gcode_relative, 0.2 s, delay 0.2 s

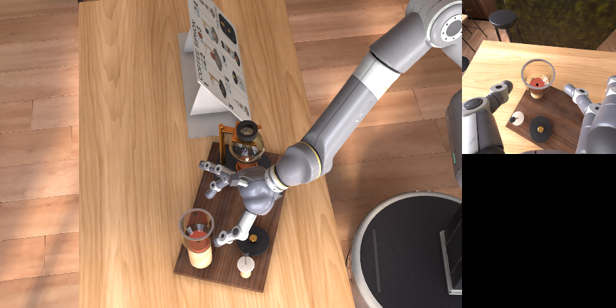R 747 263 235, 73 16 -67, 21 -98 0, 102, tips 0 -64 176, 30 124 157, 0 62 178, -30 123 159. Camera 666 989 1648, 3 -54 -84, -100 -4 -1

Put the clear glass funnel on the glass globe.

G91 G1 X16.7 Y2.7 Z-16.3 A0.0 B0.0 C0.0 S102.7
